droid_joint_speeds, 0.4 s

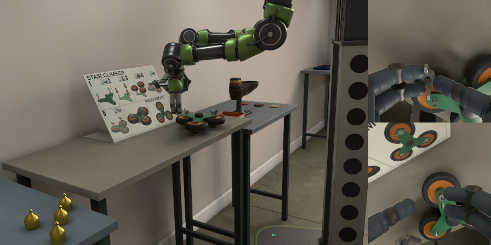R joints -21 13 81 17 -57 153, 568 -8 143, 0 -1 -100, -73 -69 0, 31, tips 0 -25 130, 12 23 131, -12 23 131. L joints -2 9 77 40 -80 95, 527 131 90, 0 -1 -100, 15 -99 1, 8, tips 0 12 129, 12 -13 131, -12 -11 131. Torso joints 820. Base. Camera 179 1483 398, 23 -94 -24, -97 -22 -4

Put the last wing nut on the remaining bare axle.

[0.00, 0.00, 0.00, 0.00, 0.00, 0.00, 0.75, 0.000, 0.000, 0.000, 0.000, 0.000, 0.000, 0.000, 0.000, 0.000, -0.06, -0.02, 0.09, -0.01, -0.46, -0.42, 1.00, 0.000, 0.000, 0.000, 0.000, 0.000, 0.000, 0.000, 0.000, 0.000, 0.000, 0.000, 0.000, 0.000]
